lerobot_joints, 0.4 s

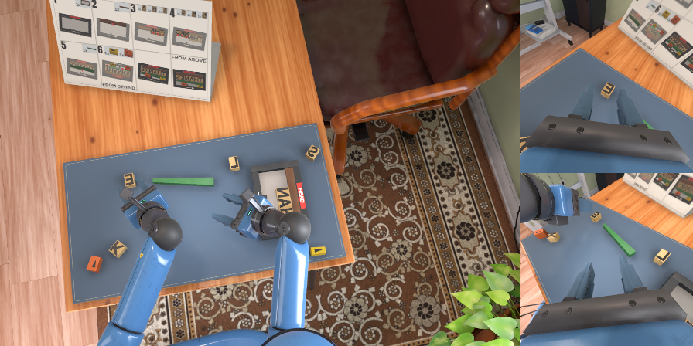R joints 18 -7 113 50 -82 116, 490 -173 850, 53 63 -57, 76 -65 0, 46. L joints -35 12 89 -48 -72 -117, 596 41 838, 75 33 -58, 41 -91 0, 42. Torso joints 623. Base. Camera 115 -167 2211, 31 -8 -95, -24 -97 0
{"right_j1.pos": 18.2, "right_j2.pos": -7.2, "right_j3.pos": 112.8, "right_j4.pos": 50.1, "right_j5.pos": -81.8, "right_j6.pos": 115.8, "right_grip.pos": 49, "left_j1.pos": -35.5, "left_j2.pos": 11.7, "left_j3.pos": 88.9, "left_j4.pos": -47.6, "left_j5.pos": -72.5, "left_j6.pos": -117.3, "left_grip.pos": 45, "t1.pos": 622.9, "forward.pos": 0.0, "left.pos": 0.0, "turn_left.pos": 0.0}

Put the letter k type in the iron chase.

{"right_j1.pos": 17.5, "right_j2.pos": -6.5, "right_j3.pos": 112.2, "right_j4.pos": 50.8, "right_j5.pos": -83.3, "right_j6.pos": 114.8, "right_grip.pos": 49, "left_j1.pos": -35.4, "left_j2.pos": 11.3, "left_j3.pos": 90.2, "left_j4.pos": -47.8, "left_j5.pos": -73.8, "left_j6.pos": -117.3, "left_grip.pos": 45, "t1.pos": 623.0, "forward.pos": 0.1, "left.pos": -0.2, "turn_left.pos": 0.0}
